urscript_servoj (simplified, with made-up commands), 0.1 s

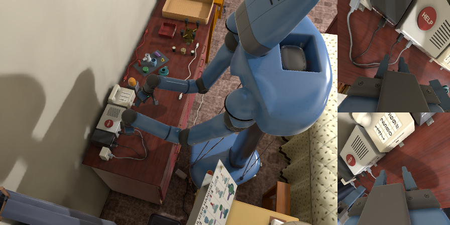R joints -19 17 105 -2 -98 56, 578 -52 115, 40 10 -91, -54 -78 -32, 46. L joints -7 27 91 6 -107 23, 615 131 108, 18 -12 -98, 23 -96 16, 30. Torso joints 630. Base. Camera 277 753 1470, 8 -49 -87, -99 -11 -3
right: servoj([-0.3340, 0.3050, 1.8345, -0.0402, -1.7141, 0.9695])
right: rq_move(131)
left: servoj([-0.1180, 0.4787, 1.5828, 0.0995, -1.8628, 0.4066])
left: rq_move(175)
set_torso([0.630])
set_base([0.000, 0.000, 0.0000])

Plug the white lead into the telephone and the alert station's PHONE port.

right: servoj([-0.2672, 0.2087, 1.9807, -0.0978, -1.7749, 1.0199])
left: servoj([-0.1969, 0.4317, 1.6541, 0.0688, -1.8868, 0.6079])
set_base([0.000, 0.000, -0.0001])
